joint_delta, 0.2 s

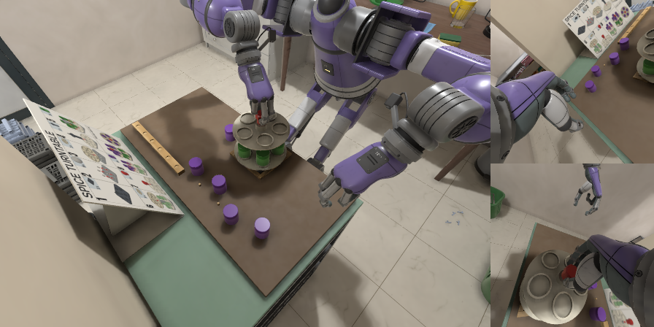R joints 142 30 -95 112 94 -53 20, 454 61 190, -1 0 -100, 40 92 -1, 26, tips 15 25 124, 24 66 125, 5 67 125, -10 40 59. L joints 142 80 -94 102 96 -66 0, 526 360 203, 0 0 -100, -92 39 -1, 50, tips 15 -14 125, 24 -79 126, 7 -80 126, -10 -41 66. Torso joints 308. Base. Camera 845 431 652, -41 -47 -79, -73 68 -3

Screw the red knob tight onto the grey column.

R529475487562334419867485t502520494i498489496m500487495r500500498 L499500499500499502501500t500500500i500500500m500500500r500500500 T501 B500500500
